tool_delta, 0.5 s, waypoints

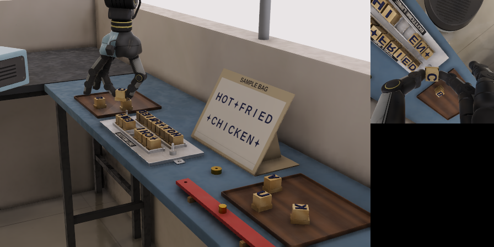R -186 429 1543, -4 100 1, -96 -4 29, 24, tips 0 -26 175, 30 95 176, 0 22 177, -30 94 176. Camera 535, 0 33 95, 100 0 0

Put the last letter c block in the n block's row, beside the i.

R590428499500503435485t500511496i500500500m500483494r500501500
